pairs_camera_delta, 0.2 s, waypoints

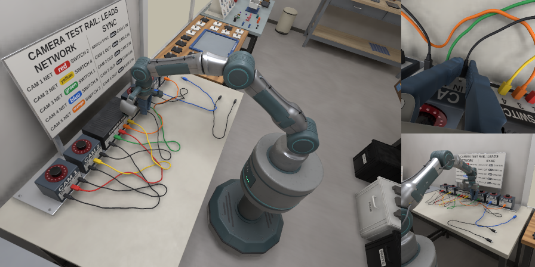R -270 -107 1100, -17 59 79, -34 72 -61, 11. Base. Camera 842, 17 -65 -74

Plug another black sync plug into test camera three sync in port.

position x=-12 y=-4 z=+1 rotation rx=+0.2 ry=-0.4 rz=-0.1 grip=-10 | base forward=-1 left=+0 turn_left=+0.0
